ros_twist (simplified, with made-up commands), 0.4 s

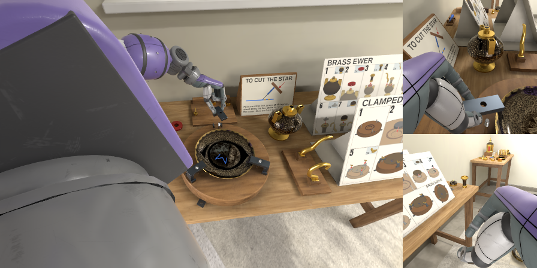R 440 -237 205, 35 50 -79, 93 -31 21, 8, tips 15 30 124, 16 63 126, 6 43 74, -10 40 66. L 414 446 144, -6 -52 -85, -99 11 0, 8, tips 15 -30 124, 15 -62 126, 6 -45 63, -10 -42 56. Base. Head 56 50. Camera 82 64 598, 36 53 -77, 83 -56 0

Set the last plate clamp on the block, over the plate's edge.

right_twist: {linear: {x: 0.000, y: 0.000, z: 0.000}, angular: {x: 0.00, y: 0.00, z: 0.00}}
right_gripper: {position: 0.009}
right_thumb: {thumb_x: 0.000, thumb_y: 0.000, thumb_z: 0.000}
right_index: {index_x: 0.000, index_y: 0.000, index_z: 0.000}
right_middle: {middle_x: 0.000, middle_y: 0.000, middle_z: 0.000}
right_ring: {ring_x: 0.000, ring_y: 0.000, ring_z: 0.000}
left_twist: {linear: {x: 0.001, y: -0.015, z: -0.016}, angular: {x: -0.11, y: 0.02, z: -0.66}}
left_gripper: {position: 0.000}
left_thumb: {thumb_x: 0.000, thumb_y: 0.000, thumb_z: 0.000}
left_index: {index_x: 0.000, index_y: 0.000, index_z: 0.000}
left_middle: {middle_x: 0.000, middle_y: 0.000, middle_z: 0.000}
left_ring: {ring_x: 0.000, ring_y: 0.000, ring_z: 0.000}
cmd_vel: {linear: {x: 0.000, y: 0.000}, angular: {z: 0.000}}
head: {pan: 0.00, tilt: 0.00}
